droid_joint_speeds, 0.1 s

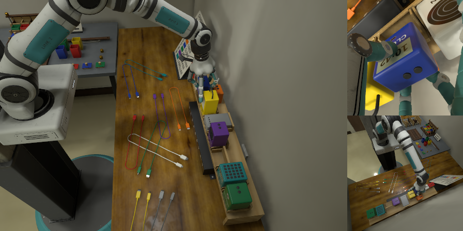R joints -15 44 82 -4 44 19, 706 161 191, 17 0 -99, 99 -2 17, 47, tips 0 -29 146, 91 -30 144, 18 26 146, -19 27 146, -95 -31 143. Torso joints 702. Base. Camera 471 -574 906, 8 62 -78, 99 -12 1

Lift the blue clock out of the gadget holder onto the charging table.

[-0.06, -0.37, 0.63, -0.04, -0.26, 0.10, 0.79, 0.000, 0.000, 0.000, 0.000, 0.000, 0.000, 0.000, 0.000, 0.000, 0.000, 0.000, 0.000, 0.000, 0.000, 0.000, 0.000, 0.000, 0.000, 0.00]
